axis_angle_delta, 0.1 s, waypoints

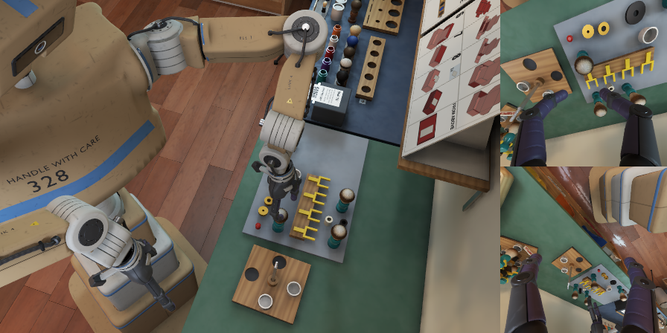R 325 2 273, 6 21 -98, -97 25 0, 126, tips 0 -74 146, 0 74 147. L 358 367 172, 17 9 -98, -25 97 4, 49, tips 0 33 146, 0 -33 146. Base. Camera 661 -63 1151, -39 38 -84, 66 75 2

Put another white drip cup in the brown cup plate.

right position: 0.0 -0.1 0.0; rotation: -0.08 -0.62 0.78 0.4; thumb: 0.0 0.0 0.0; index: 0.0 0.0 0.0
left position: -3.9 6.1 -2.0; rotation: 0.00 0.65 -0.76 2.6; gripper: 4.9; thumb: 0.0 0.0 0.0; index: 0.0 0.0 0.0
base: 0.1 0.0 0.0
